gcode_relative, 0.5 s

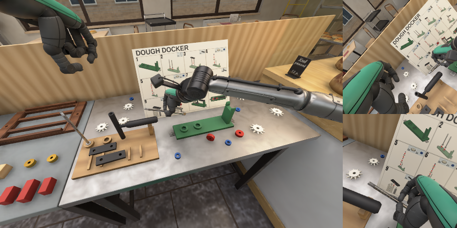R 563 97 78, -11 33 -94, 94 33 1, 0, tips 17 36 106, 19 53 108, 7 45 62, -10 43 56, -22 41 51. L 448 237 306, 0 -1 -100, -100 -4 0, 16, tips 17 -25 107, 17 -69 108, 6 -43 74, -10 -40 66, -21 -39 60. Base. Head 8 28. Camera 211 13 412, 71 12 -69, 13 -99 -4

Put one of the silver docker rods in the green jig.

T1 G91 G1 X-17.7 Y0.1 Z15.1 A18.8 B6.1 C-0.3 S0.0
T2 G91 G1 X0.0 Y0.0 Z0.0 A0.0 B0.0 C0.0 S15.6
